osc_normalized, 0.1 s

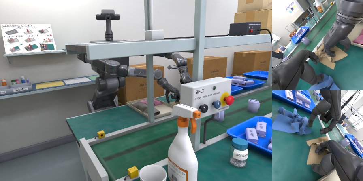R 530 230 20, 1 1 -100, 67 75 2, 39, tips 15 20 124, 24 74 125, 6 74 125, -10 40 66, -21 39 59. L 535 338 72, 0 0 -100, -93 37 0, 42, tips 15 -18 124, 24 -75 125, 6 -75 125, -10 -40 66, -22 -39 59. Base. Camera 1482 -620 461, -83 49 -27, 51 86 -5

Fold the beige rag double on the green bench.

[-0.004, 0.008, 0.018, -0.001, 0.001, -0.034, 0.19, 0.000, 0.000, 0.000, 0.000, 0.000, 0.000, 0.000, 0.000, 0.000, 0.000, 0.000, 0.000, 0.000, 0.000, 0.000, 0.000, 0.000, 0.000, 0.000, 0.000, 0.000, 0.12, 0.000, 0.000, 0.000, 0.000, 0.000, 0.000, 0.000, 0.000, 0.000, 0.000, 0.000, 0.000, 0.000, 0.000, 0.000, 0.000, 0.000, 0.000]
